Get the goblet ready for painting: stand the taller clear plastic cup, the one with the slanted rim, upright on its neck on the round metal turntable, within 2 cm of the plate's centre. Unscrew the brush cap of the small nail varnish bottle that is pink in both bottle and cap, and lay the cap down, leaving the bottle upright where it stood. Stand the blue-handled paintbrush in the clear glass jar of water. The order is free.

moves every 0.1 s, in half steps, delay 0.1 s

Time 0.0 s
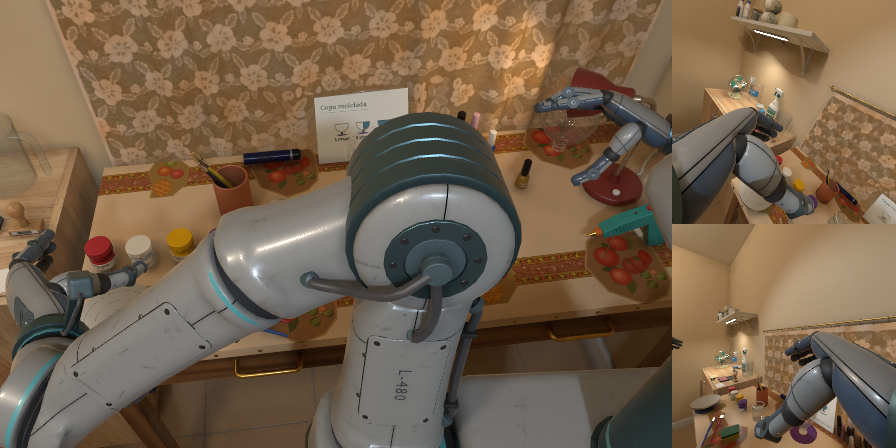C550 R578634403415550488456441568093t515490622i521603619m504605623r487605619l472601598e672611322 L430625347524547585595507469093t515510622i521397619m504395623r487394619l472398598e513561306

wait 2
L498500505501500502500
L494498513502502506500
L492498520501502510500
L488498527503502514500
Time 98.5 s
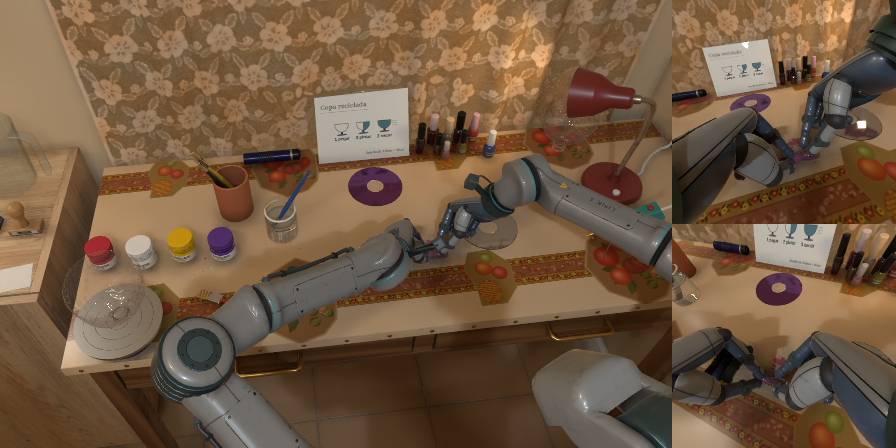C550 R548717422454575453482543588000t514538623i521557622m506534578r492529571l483531563e635669358 L539719418553584514520503402000t515462622i521449620m507466578r492470571l483469563e453661333

R507500502
R507502502
R504504501t500500499 Lt498502501
R502506499 Lt498504502i500502500
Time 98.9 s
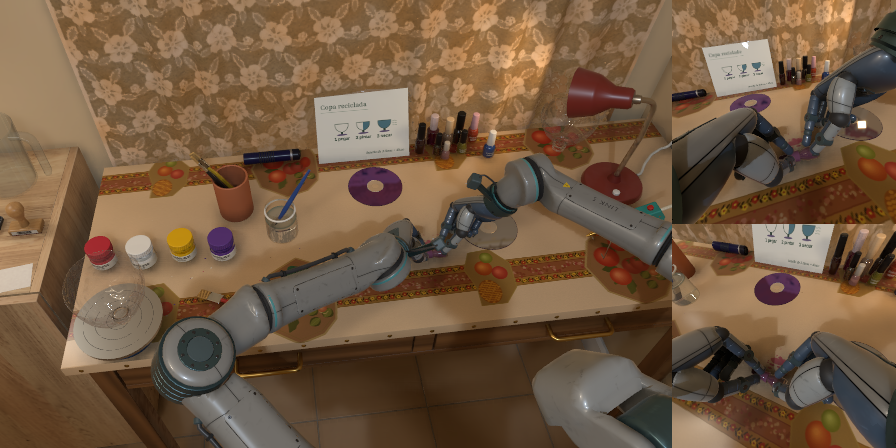C550 R549717422454575453482543588000t515539623i521557622m506534578r492529571l483531563e636669358 L539719418553584514520504402000t516459621i521445621m507466578r492470571l483469563e453661333

R500508500 Lt497506503i500504499
Rt499501499 L500504500t498506502i500506498
R500506500t499502499 L502502499t499502501i500503499
R500506500499500498500t499504499 L502498499t500497499i499500500
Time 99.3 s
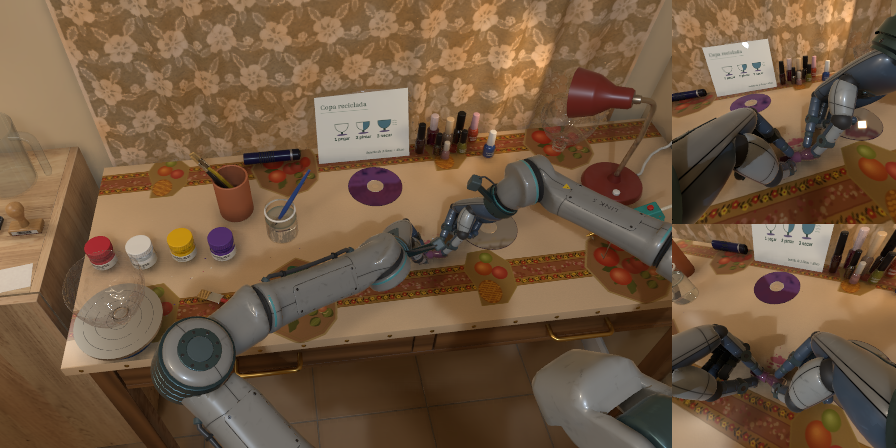C550 R550717422454575453482543588000t515537622i521557622m506534578r492529571l483531563e636669358 L539719418553584514520503402000t514466624i521448620m507466578r492470571l483469563e453661333

Rt500506499i501499500 Lt501496498i499497501
Rt500508498 L502498499t501496498i499495501
Rt499509498 Li499494501
R500502500t499509497 L501502502i500493502
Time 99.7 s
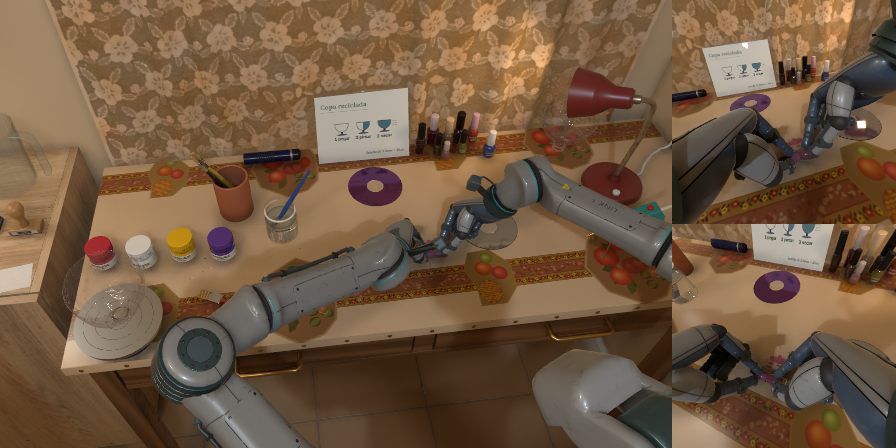C550 R550717422454576453482544588000t516539622i522557622m506534578r492529571l483531563e636669358 L540718418553584514520503402000t514462622i520445621m507466578r492470571l483469563e453661333

Rt498508497i499498499 L499502503i502494501
Ri498498499 Li503501500
R501504502t497504498 Li501504499
Rt496501499i498496499
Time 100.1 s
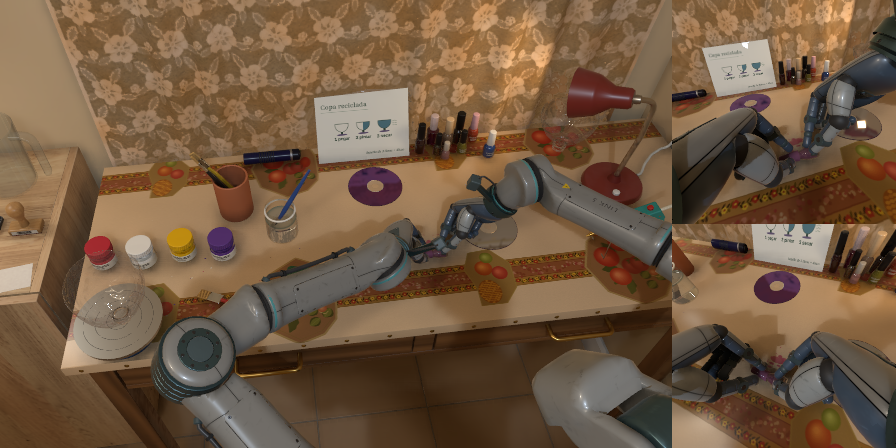C550 R550717422454576453482544588000t516541621i521556621m506534578r492529571l483531563e636669358 L539719418553584513520503402000t515461622i522441622m507466578r492470571l483469563e453661333

Rt495499500i499492498
R501508502t495498500i500491497 L503500501
R501510502i501491497 L506498500
R502510499t497502499i502496499 L509498501
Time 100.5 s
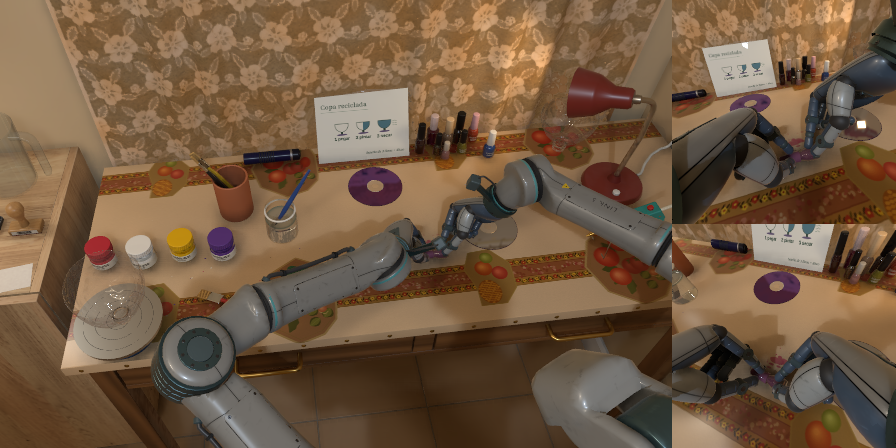C550 R549717422454576453482544588000t513536623i520551620m506534578r492529571l483531563e636669358 L540718418553584513520503402000t514462622i521443621m507466578r492470571l483469563e453661333

L510500503t500498500
Rt500508498i501512503
Rt500512497i499514504 L501504502t502497500
R501508502t501515496i497514503 L501506502
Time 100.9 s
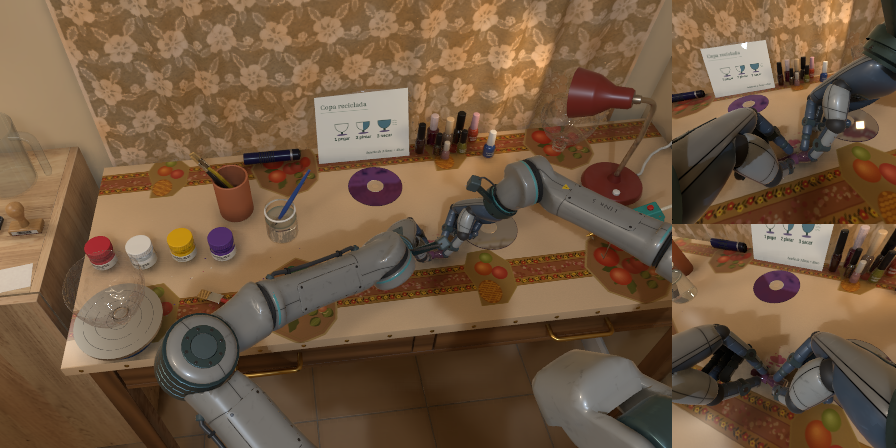C550 R550718422454576453482544588000t514536623i522554621m506534578r492529571l483531563e636669358 L541718418553584514520503402000t514461622i521443621m507466578r492470571l483469563e454660334

R501510502t501516495i497509501 L501510504
R501512502t501515495i500498500 L501510504
R499514503t501514495i502494499 L499512504t501501500i499503499
Rt500511496i502493499 Lt501503500i499508498
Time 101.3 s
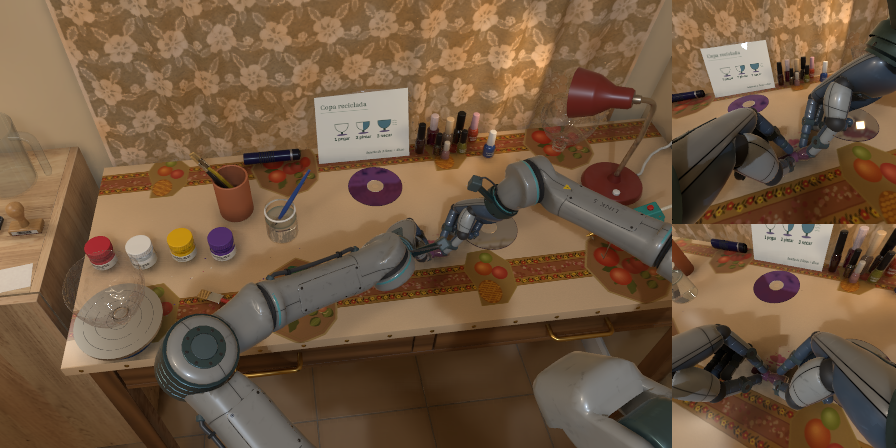C550 R550718422454576453482543588000t516541622i520563623m506534578r492529571l483531563e636669358 L541719418553584514520504402000t515459622i522443622m507466578r492470571l483469563e454661334

Rt498508496i501489498 L501510504t501504500i499508498
R499504504t498507496i500486496 L499504504t500504501i499509497
Rt498507496i500486496 Lt500503501i499509497
Ri499487496 L501504502500500500500t500500501i499503499
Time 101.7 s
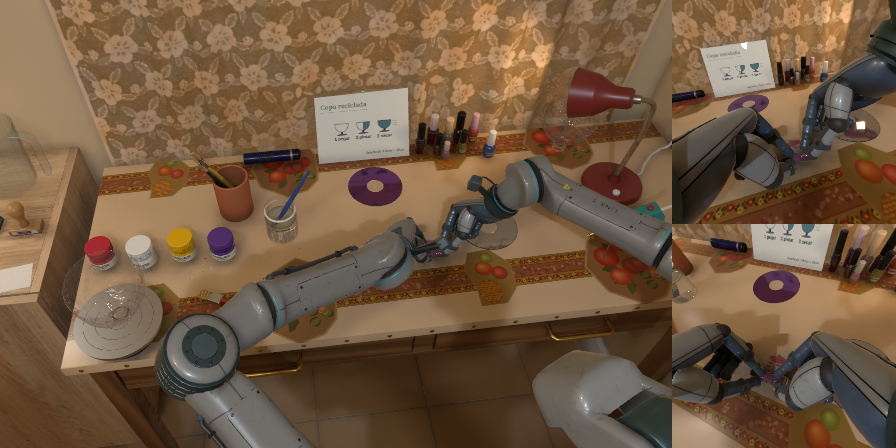C550 R550718422454576453482544588000t514539622i522555621m506534578r492529571l483531563e636669358 L541719419553584514520504402000t516465622i520450619m507466578r492470571l483469563e454661334

R500502500i498491497
Ri498499499 L500504500
Rt499500501i499507502 Lt500496499i501491503
Rt500500501i501503501 Lt500498499i501496501r500500499
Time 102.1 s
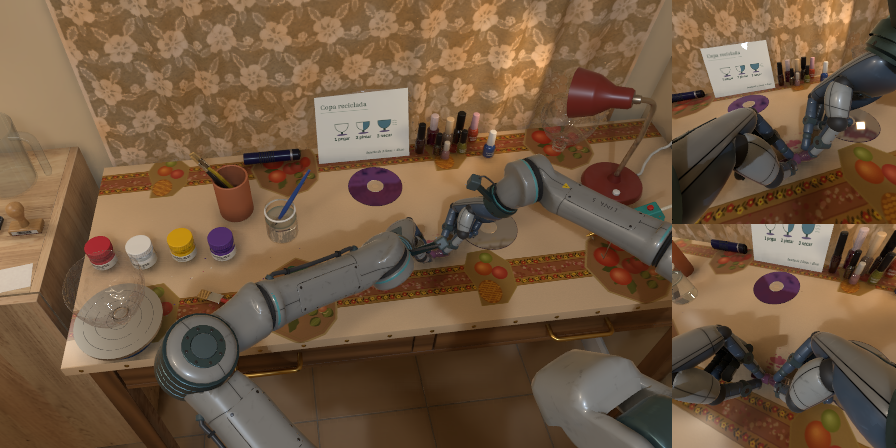C550 R550717422454576454482543588000t513540621i521551620m506534577r492529571l483531563e636669358 L541719419553584514520504402000t516465623i520451619m507466578r492470571l483469563e454661334

Rt500499500i501498499r500500501l499500500 Lt500501500i500502499r500500499l500500499
Rt500497499i501499499r500500501l500500501 Lt499505500i499502499r499500500l499500500
Rt500496499i501502500r500500499l501500500 Lt500506501i500498501r499500500l500500501
Rt500489500i500514504m500501503r500500501l500500502 Lt500512500i499484504m500499503r500500502l500499502
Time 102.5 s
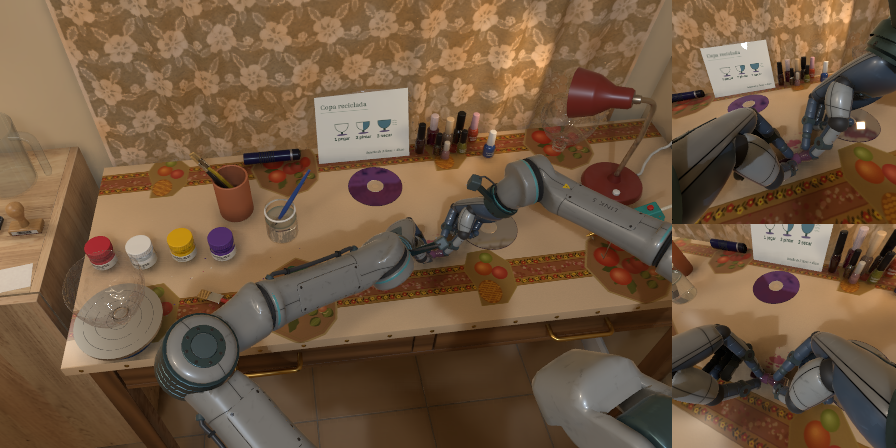C550 R550718422454576453482544588000t514536621i522552620m506534578r492529572l482531564e636669358 L541719419553584514520504402000t516466623i520450619m507466578r491470571l482469563e454661334

Rt501485501i496521504m500502506r500501503l500501502 Lt499511499i497479504m500498506r500499503l501499502
Rt501491500i492521502m500502507 Lt499503499i496480503m500498506r500499503l501499502
Rt501499500i495507500r499501503l500501502 Lt499497499i496494500m500499505r500499503l500499502
Ri498501500m500501503r499501503l500501505 Li498502500m500499503r500499503l500499502
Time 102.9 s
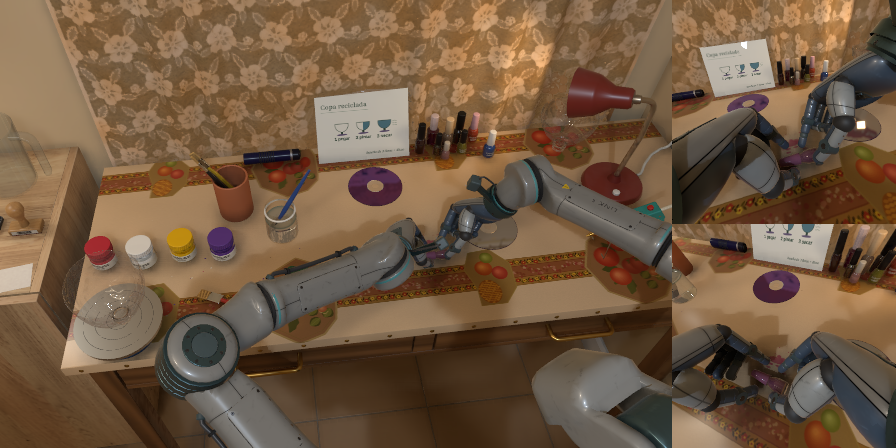C550 R550718422454576453482544588014t514524622i518570623m506535584r492530575l482531565e636669358 L541719419553584514520504402014t515476622i516428623m507465584r491470574l482468565e454661334

Ri498499500m500501502 Lt500497500i499505500l500499502
Ri497499499r500501502l500501502 Lr500500502l500500505
Rl500500502 Ll500500504
R502502499505500502500i497501500 L502500499503498501500r500500501l500500502
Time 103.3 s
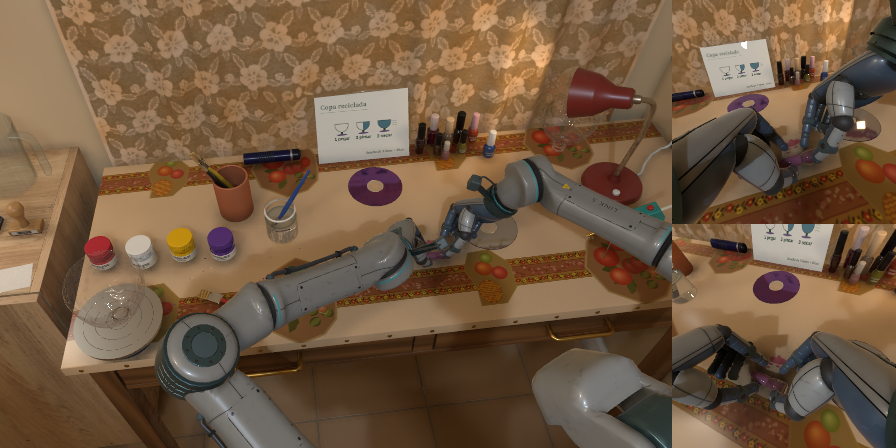C550 R550718422454576453482543588011t515526622i515568623m506536586r491532578l482532569e636669358 L541719419553584514520504402008t515472622i515433623m507464586r491469578l482468569e454661334

R501500497512498504500 L508498499507494502500l500500501
R501500497521496505500 L510500499507492502500
R500500500530496507500i498502500 L506508498504496501500
R499498498530496507500 L502512499503498501500
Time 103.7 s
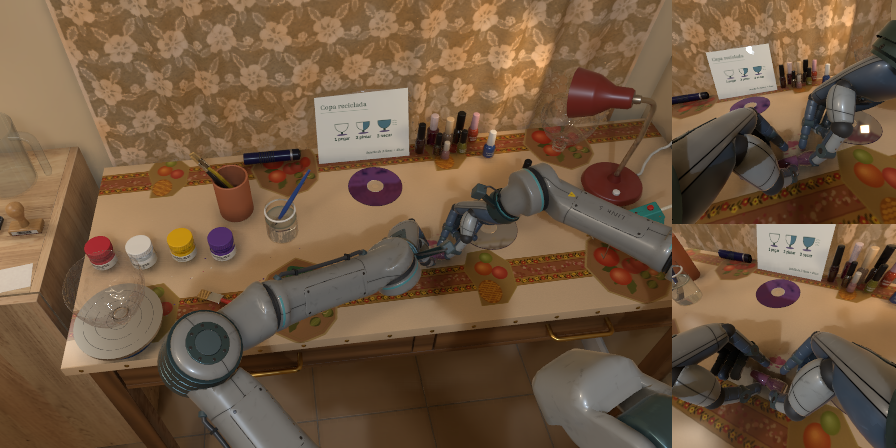C550 R550718422453579462479532592011t515526622i515569623m506537587r491532579l482532570e640670356 L542719419551584519524508403008t515472622i515433623m507464586r491469579l482468570e455660335

R499498496527498505500i499500500 L500506500
R501504497518498504500i500499500
R502512499510498503500
R501514502
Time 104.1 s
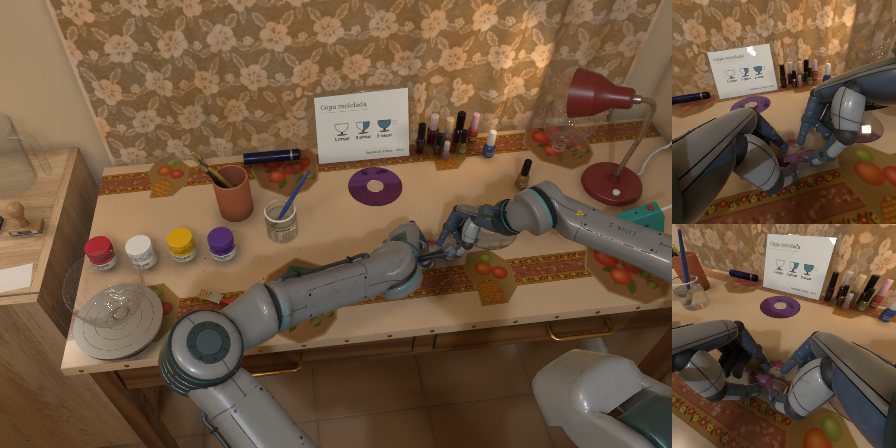C550 R550718422450583475476515596011t515526622i515569623m506537587r491532579l482532570e646670353 L542720419551584520524509403007t516471622i515433623m507464586r491469579l482468570e455660335

hold
Lt498501500
Ri500501500
hold
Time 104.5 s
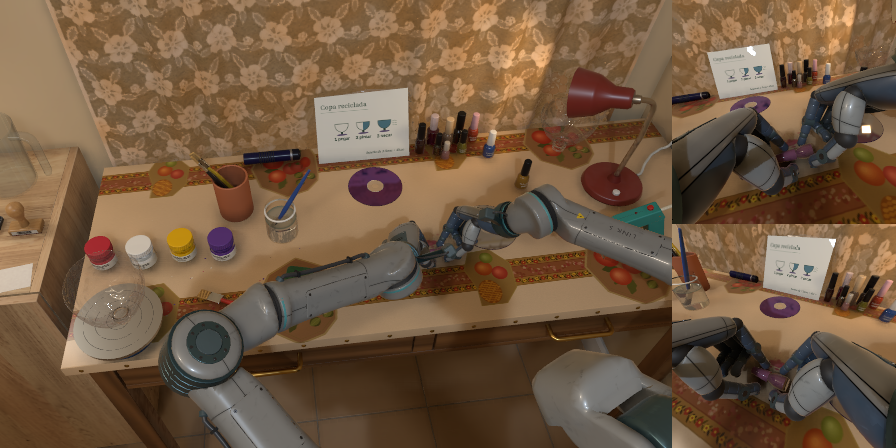C550 R550719422450583476476514596011t515526622i515568623m506537587r491532579l482532570e646671353 L542720419551584520524509403007t516471622i515433623m507464586r491469579l482468570e456660335

hold
hold
Ri500502500
R500504500497504499500t500505500i500495499 L501504502500504500500t499496500i501506499
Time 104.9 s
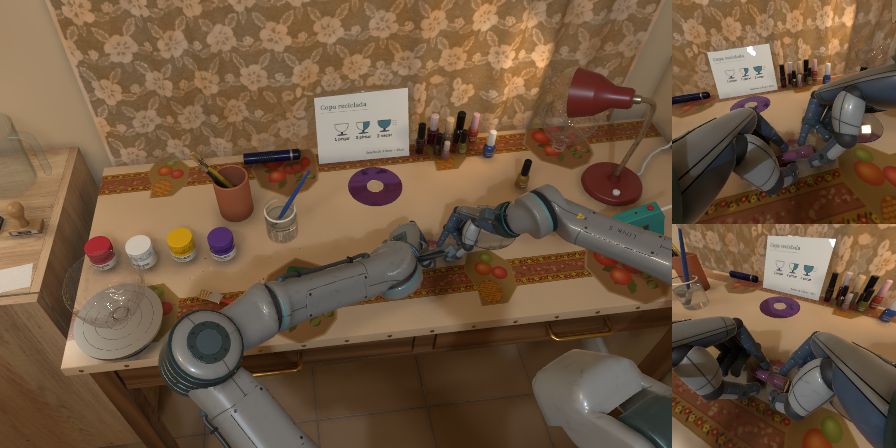C550 R550719422450583476476513596011t515526622i515568623m506537587r491532579l482532570e647671353 L542720419551584520524509403007t516471622i515433623m507464586r491469579l482468570e456660335

R501504502493512498500 L502502506503512501500
R501502502491514499500i500498500 L503502508504514501500i500503499
R500502500496508499500t500504500 L501502504502508499500t500497500i500499500
Rt500504500i500501500 Lt499497500i499497500
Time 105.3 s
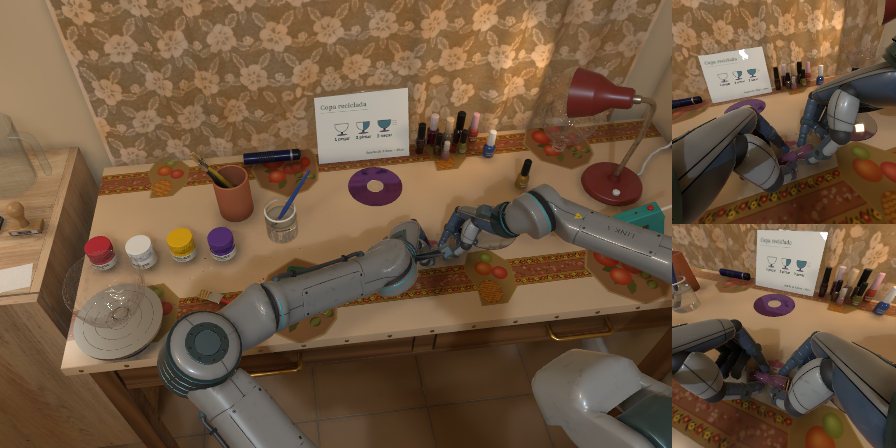C550 R550719423448582477483517597004t515531622i516564622m506537587r491532579l482532570e646670353 L543720420552583518517510402001t516467622i516438622m507464586r491469579l482468570e455661335

Rt500504500i500498500 Lt499497500i499494501
R501502502t500504500i500499500 Lt499496500i499493501
Rt500499500
Rt500504498r500499499 Lt500497499i501503500r500500499
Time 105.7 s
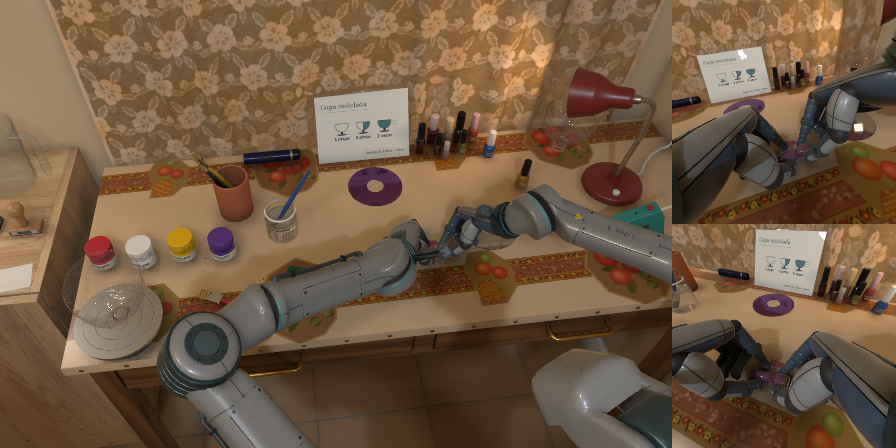C550 R550719423448582477484517597001t515534622i516563622m506537587r491532579l482532570e646670353 L543720419552583518517510402001t516464622i515431623m507464586r491469579l482468570e455661335

Rt501510496i501493498m500498496r500499496l501500497 Lt500493497i501511499m500501497r500501496l501500498
Rt501515494i501488497l502499496 Lt501488495i502516497m500502496l502501496
Rt501513495i502488497m500498496r500499496 Lt500491496i501510498m500502496r500501496
Rt500507498i501493499m500498496r500499496l502500496 Lt500493498i501506499m500502496r500501496l502501496
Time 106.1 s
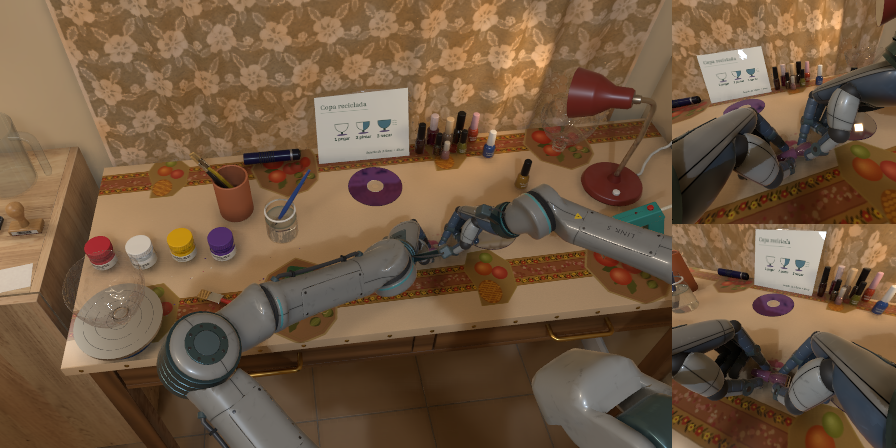C550 R550719423448582477484517597000t515537621i516563622m506535583r491531576l483531567e646670353 L542720420552583518517510402000t516461621i515436622m507465583r491470576l483469567e455661335

Rt500503499i500497499m500498496r500499496l501499496 Lt500495499i501504499m500502496r500501496l501501496
Rm500499496r500499496l501499496 Lm500501496r500501496
Rm500499496r500499496l501500497 L501500502m500501496r500501496l500500498
Rt501507499i501495499m500499496r500499496 Lm500501496r500501496l500499498
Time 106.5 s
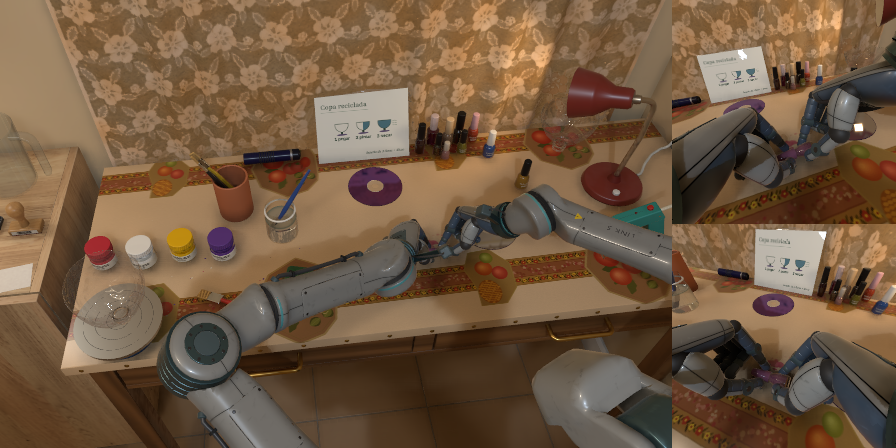C550 R550719423448582477484517597000t515536621i516563622m506533578r492530572l483530562e646670353 L543720419552583518517510402000t516462621i516435622m507467579r491471572l483470562e455661335

Rt501512497i501489498m500500497r500499496l500501499 Lt501489496i501510498r500500496
Rt502519493i503482495m500500498r500500496 Lt502482492i502517496m500500497
Rt503522490i504478493m500500497r500500496l500500499 Lt502480490i503521494m500500497r500500496l501500499
Rm500500497r500500496l500500498 Lt503478489i504523493m500500496r500500496l501500498
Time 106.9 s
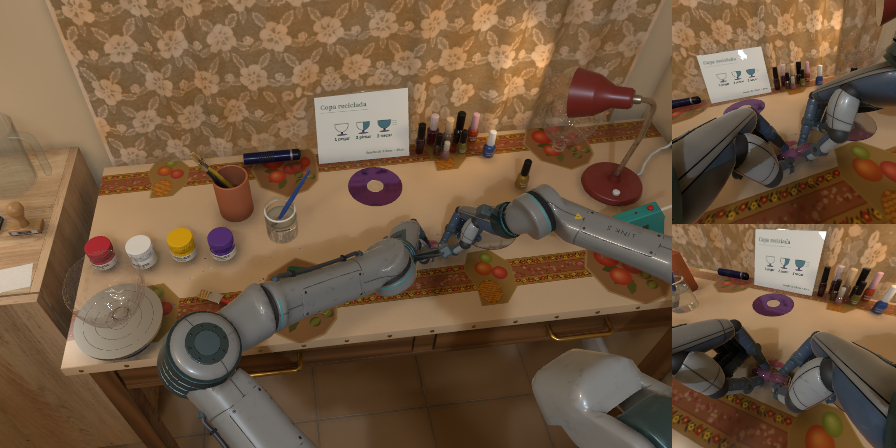C550 R550719423448582477484517597000t515537622i516563622m506533575r492529568l483531560e646670353 L543720420552583518517510402000t516460621i515436622m507467576r492471569l483469560e455661335

Rt503526488i504473490m500500497r500500496 Lt502484493i502516496l501500499
Rt504530485i505468487m500500497 Lt502490496i502510498m500500501l500500502
Rt504534481i505464483r500500497 Lt501496498i500503499m500500504r500499501l500500504
Rt505536479i507462482l501500500 Lm500499506r500499504l500500506
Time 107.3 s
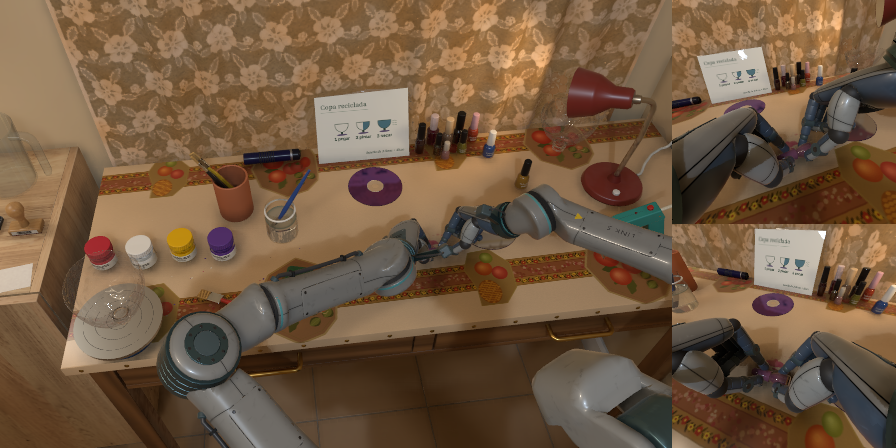C550 R550719423448582477484517597000t515538622i516562622m507533571r492529565l483531557e646670353 L542720420552583518517510402000t516460621i516437622m507467573r492471567l483469559e455661335

Rt504528485i505470488m501500498r500500497l501500498 Lt501495498m500499506r500499504l500499506
Rt503521491i504478493 Lm500499505r500500503l500499505
Rm500500499l501500500 Lr500500502
Rt504525488i503472490
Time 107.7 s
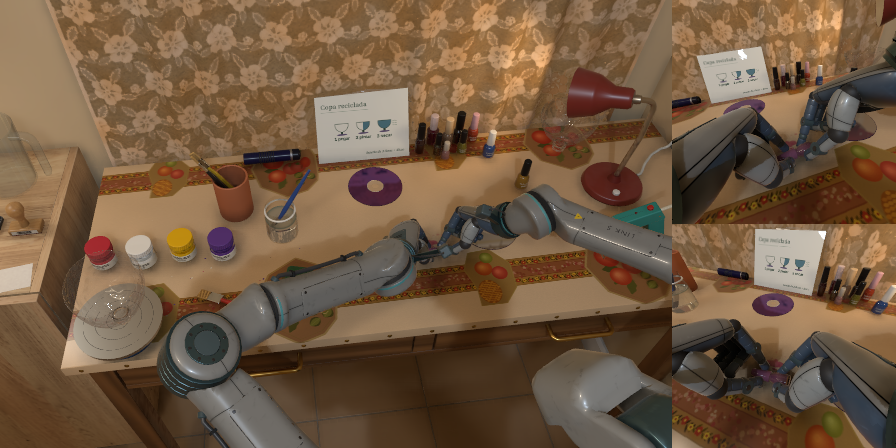C550 R551719423448582477484517597000t515538622i519563623m507532569r492529563l483531555e646670353 L543720420552583518517510402000t516461621i516436622m507466580r492470572l482469565e455661335

Rt505529485i502467486
Rt506533481i504463483
Rt506533481i506467485 Lt500497499i500502500
Rt505525487i505475491m500499499r500500498l500500499 Lt501500500i500501500
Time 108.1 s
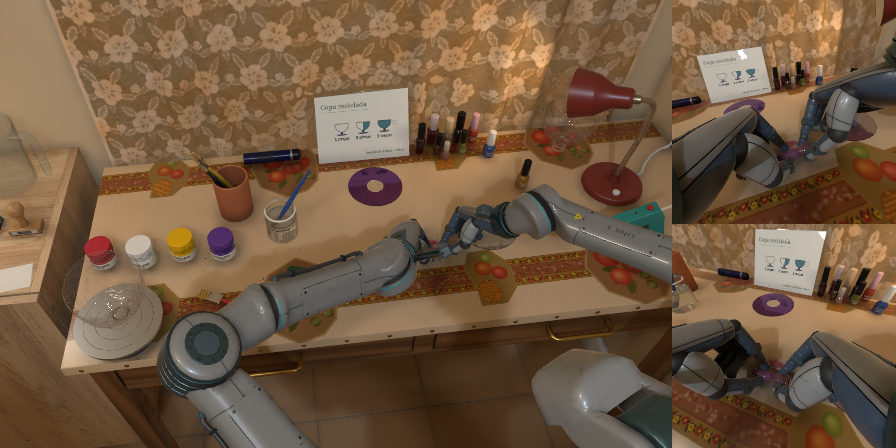C550 R550719423448582477484517597000t515538622i516562622m507532569r492529563l483531555e646670353 L543720420552583518517510402000t516461621i516436622m507466580r492470573l482469565e455661335

Rt503517493i502484495m500499498 Lt500502500i500498500
Rt503511496i502489497m500500499 Lt500502500
Rt503510497i502490498r499500500l501500501
Rt503510497m500501501l501500502 Lm500500499
